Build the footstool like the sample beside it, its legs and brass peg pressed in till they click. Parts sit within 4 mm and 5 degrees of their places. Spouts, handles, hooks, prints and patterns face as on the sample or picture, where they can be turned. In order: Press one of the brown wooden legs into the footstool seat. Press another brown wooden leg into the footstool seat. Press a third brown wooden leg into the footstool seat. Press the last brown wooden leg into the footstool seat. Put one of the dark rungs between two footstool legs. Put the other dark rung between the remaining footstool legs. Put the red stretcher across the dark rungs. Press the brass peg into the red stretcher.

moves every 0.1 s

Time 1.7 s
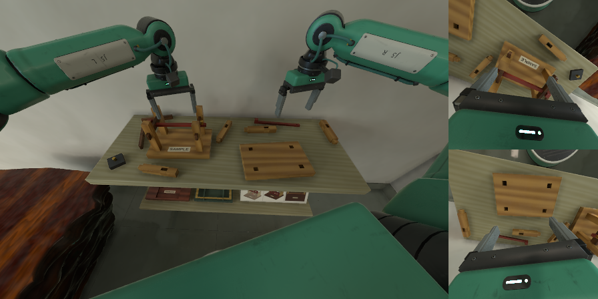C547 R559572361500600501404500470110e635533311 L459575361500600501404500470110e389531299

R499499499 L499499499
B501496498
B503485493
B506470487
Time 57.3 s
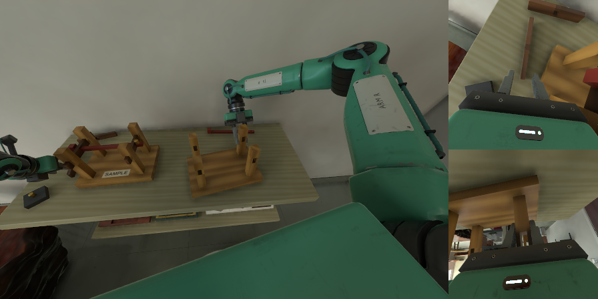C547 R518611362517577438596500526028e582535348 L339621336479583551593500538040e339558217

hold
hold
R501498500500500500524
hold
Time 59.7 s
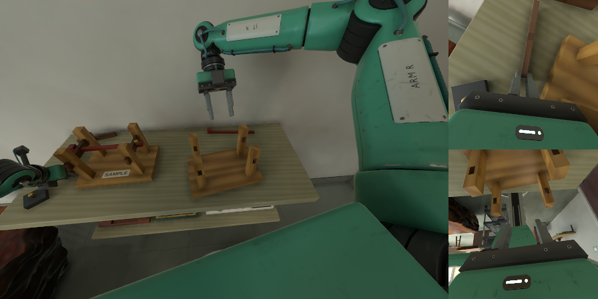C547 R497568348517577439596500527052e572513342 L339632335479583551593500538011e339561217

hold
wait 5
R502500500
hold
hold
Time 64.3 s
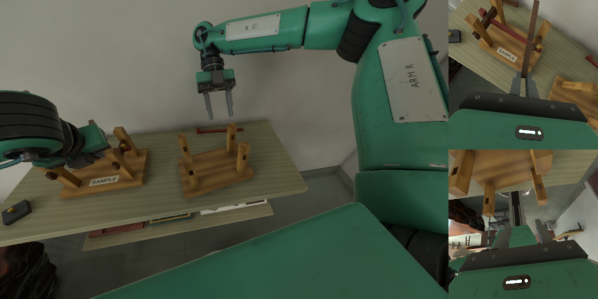C547 R497568347517577438596500527052e572512342 L413577316468583546583500556011e347539251

B490515432
B489516427
B489517424
R501499498 B489517424
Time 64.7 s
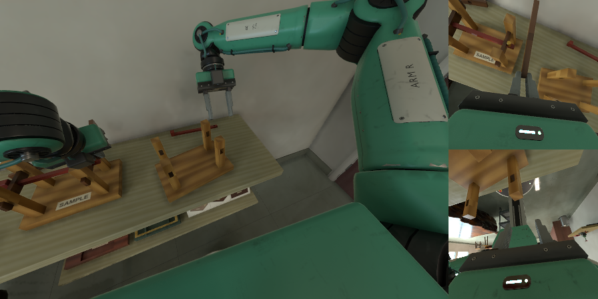C547 R497568348517577438596500527052e572512342 L413577316468583546583500556011e347539252

B489516427
B490515431
B491514438
B492512447
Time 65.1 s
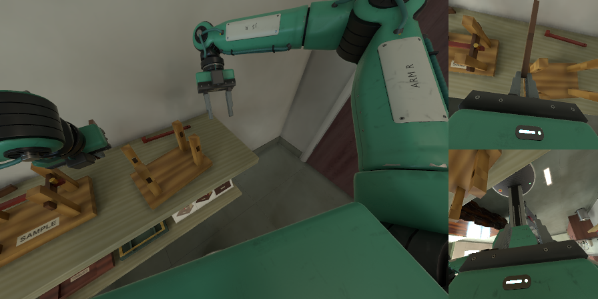C547 R497568347517577438596500526052e574512340 L413577316468583546583500557011e347539255

B494509458
B496506471
B498503484
hold
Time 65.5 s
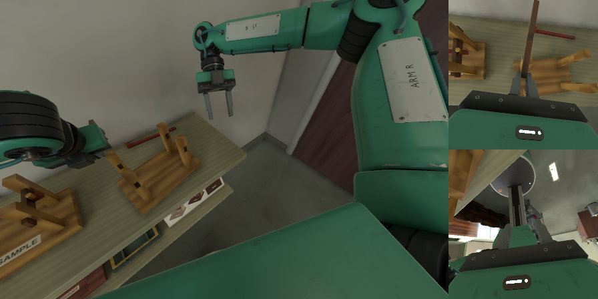C547 R497568348517577438596500526052e572512342 L413577316468583546583500557011e347539252

hold
hold
hold
R507502501 L509498498
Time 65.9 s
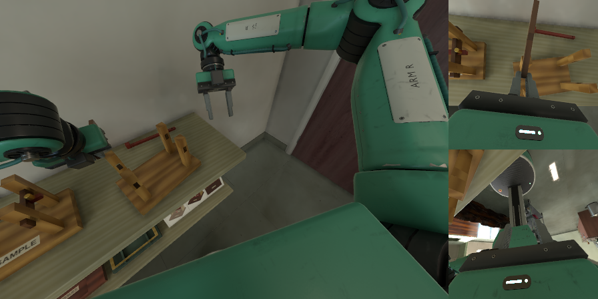C547 R497568347517577438596500527052e572512342 L413577316468583546583500556011e347539252

R514506503 L519498499500499500500
R526513507 L535498499e521482535
R535518511 L549497499500498500500e532467545
R544522514 L559495498e546455550
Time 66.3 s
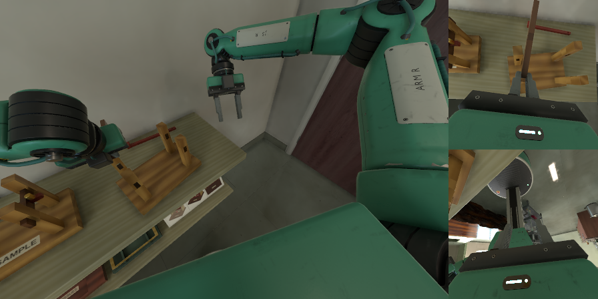C547 R507574351517577438596500527052e580515342 L426577316468583545581500558011e356531265

R549524515 L563495498500498500500e556448548
R546523513 L564496498500497500500e562456547
R539519511 L564496497500497500500e567463541
R527514508 L563497497500498500500e569467534
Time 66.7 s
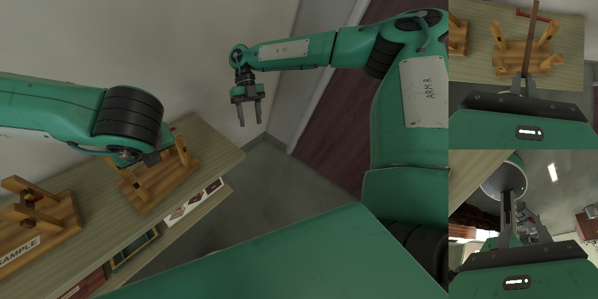C547 R525584357517577438596500526052e592521340 L453575315466583544579501561011e381512285

R517508505 L562497497500498500500e569476530
R507503502 L563498497500497499500e568488528
L563499497500496499500e568492523
L559502498501495500500e569484511
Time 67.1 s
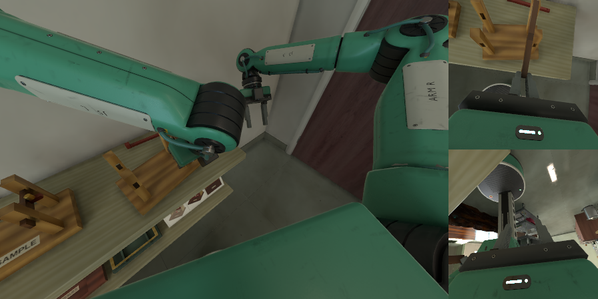C547 R530586359517577438596500526052e595523340 L481575314464584541576501565011e412503296

L554507498501494500500e566487506
L542520497501493500500
R499499498 L527533498500493499500
L511547499500493499500
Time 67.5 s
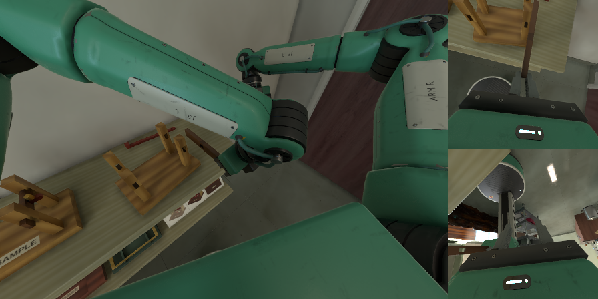C547 R530586359517577438596500526052e594523340 L499583314459583538569501572011e435503301

L500553500500493499500
L495546502500494500500e507533517
L492534503500495500500e500528514
L491520504
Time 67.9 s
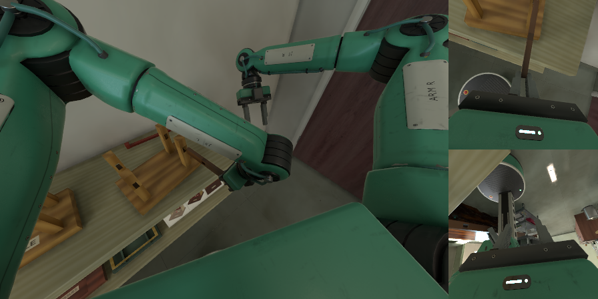C547 R530586358517577438596500526052e594522339 L499601315456584534562501578011e440515307

L492507504
L496501501
L498499500501500500500
L499499499
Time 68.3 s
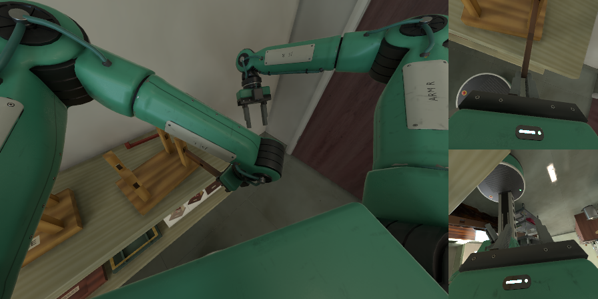C547 R530586358517577438596500526052e595523340 L497606316456584533562501579011e439517308

hold
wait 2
L499499499
R498498498 L497499498
hold
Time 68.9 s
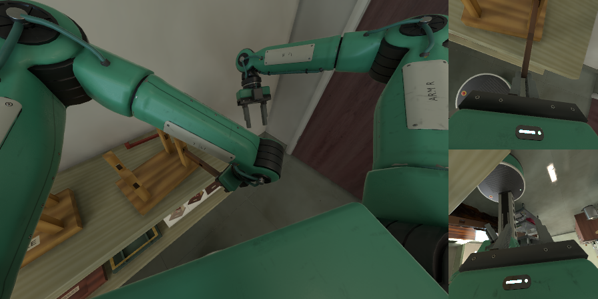C547 R529586358517577438596500526052e594523340 L496605316456583534561500579011e439516308

hold
hold
L500499500
L499498501
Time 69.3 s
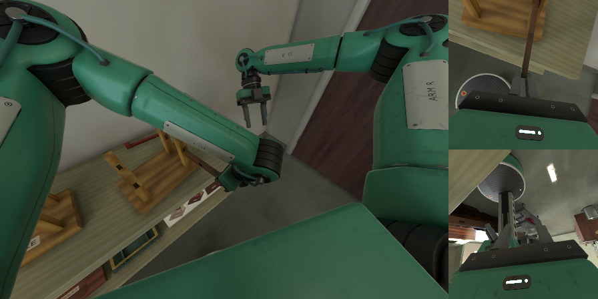C547 R529586358517577438596500526052e594523340 L496605317456583534561500579011e439516308

L499497502
L498497502501500499500
L497498503
L495498504500501499500
